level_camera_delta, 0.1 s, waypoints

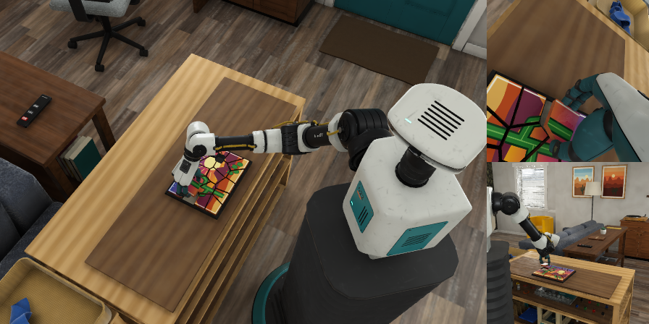R -157 1352 761, 9 99 9, -58 13 -80, 50, tips 15 14 124, 24 78 125, 6 79 125, -10 42 56, -22 42 51. Base. Camera 1428, 1 84 54, 100 -2 0

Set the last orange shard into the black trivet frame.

R490510491501486500485t501511499i499494500m500494499r500500500l500500500 B500500500
